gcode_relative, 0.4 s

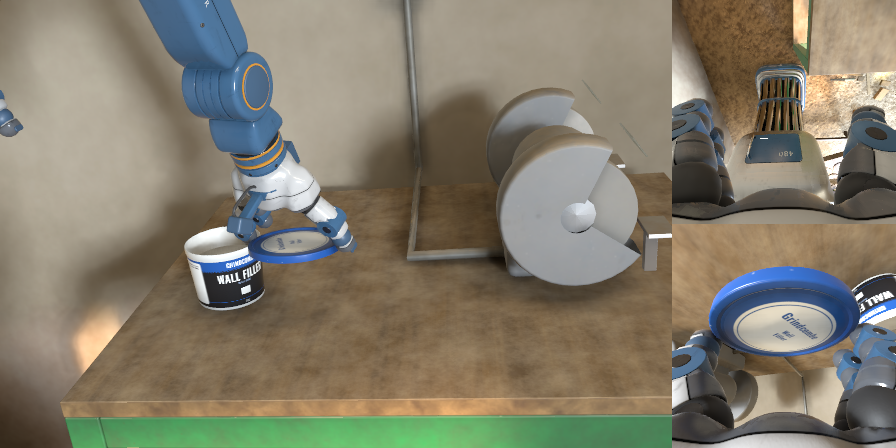R 524 -407 150, 41 -13 -90, 39 92 4, 107, tips 0 -67 116, 15 66 117, -15 60 119. L 445 -48 330, 0 0 -100, 0 -100 0, 115, tips 0 72 116, 15 -71 117, -15 -71 117. Camera -292 -602 473, 92 16 -36, 13 -99 -11

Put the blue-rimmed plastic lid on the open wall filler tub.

T1 G91 G1 X64.3 Y64.5 Z-0.1 A0.6 B1.2 C5.9 S92.0
